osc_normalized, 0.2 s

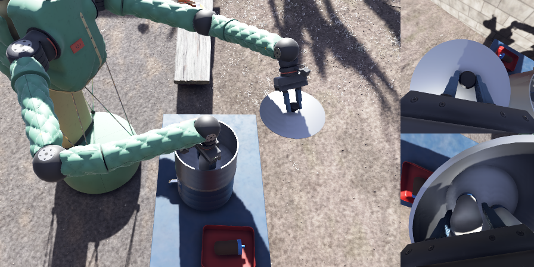R 877 -320 943, 0 0 -100, -85 53 0, 64. L 1112 -47 1073, 41 -47 -78, -75 -66 0, 33. Base. Camera 1162 -1044 2144, -24 56 -80, 92 39 0

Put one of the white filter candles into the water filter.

[-0.001, -0.002, 0.002, 0.008, -0.010, 0.184, -0.17, 0.000, 0.000, 0.000, 0.000, 0.000, 0.000, 0.61, 0.000, 0.000, 0.000]
